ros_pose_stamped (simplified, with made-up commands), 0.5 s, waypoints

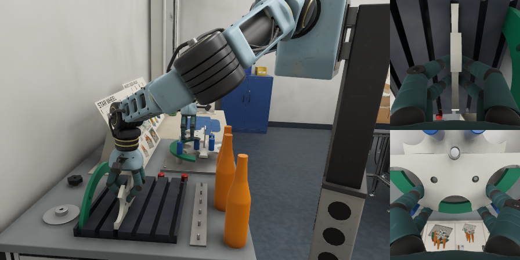R 480 -52 89, -2 0 -100, -45 89 1, 89, tips 19 -52 131, 19 53 131, -19 46 132, -19 -46 132. L 397 401 45, 3 2 -100, 89 45 3, 3, tips 18 9 130, 19 -10 131, -19 -10 130, -19 10 131. Base. Camera -78 879 426, 47 -83 -29, -86 -50 4
right_pose: {position: {x: 0.4796, y: -0.0521, z: 0.0887}, orientation: {x: 0.231, y: -0.973, z: -0.001, w: 0.009}}
right_gripper: {position: 0.0889}
right_thumb: {thumb_x: 0.0191, thumb_y: -0.0522, thumb_z: 0.1310}
right_index: {index_x: 0.0186, index_y: 0.0529, index_z: 0.1314}
right_middle: {middle_x: -0.0186, middle_y: 0.0457, middle_z: 0.1320}
right_ring: {ring_x: -0.0186, ring_y: -0.0464, ring_z: 0.1319}
left_pose: {position: {x: 0.3970, y: 0.4007, z: 0.0446}, orientation: {x: 0.523, y: 0.852, z: 0.015, w: 0.009}}
left_gripper: {position: 0.0032}
left_thumb: {thumb_x: 0.0183, thumb_y: 0.0095, thumb_z: 0.1296}
left_index: {index_x: 0.0186, index_y: -0.0099, index_z: 0.1305}
left_middle: {middle_x: -0.0186, middle_y: -0.0098, middle_z: 0.1305}
left_ring: {ring_x: -0.0186, ring_y: 0.0096, ring_z: 0.1306}
base: {forward: 0.0000, left: 0.0000, turn_left: 0.000}

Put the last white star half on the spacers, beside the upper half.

right_pose: {position: {x: 0.4781, y: -0.0490, z: 0.1349}, orientation: {x: 0.243, y: -0.970, z: -0.002, w: 0.009}}
right_gripper: {position: 0.1047}
right_thumb: {thumb_x: 0.0188, thumb_y: -0.0604, thumb_z: 0.1311}
right_index: {index_x: 0.0186, index_y: 0.0608, index_z: 0.1316}
right_middle: {middle_x: -0.0186, middle_y: 0.0602, middle_z: 0.1310}
right_ring: {ring_x: -0.0186, ring_y: -0.0605, ring_z: 0.1314}
left_pose: {position: {x: 0.3865, y: 0.3760, z: 0.1064}, orientation: {x: 0.464, y: 0.884, z: -0.052, w: -0.012}}
left_gripper: {position: 0.0000}
left_thumb: {thumb_x: 0.0183, thumb_y: -0.0134, thumb_z: 0.1159}
left_index: {index_x: 0.0186, index_y: 0.0270, index_z: 0.1038}
left_middle: {middle_x: -0.0186, middle_y: 0.0251, middle_z: 0.1044}
left_ring: {ring_x: -0.0186, ring_y: -0.0265, ring_z: 0.1041}
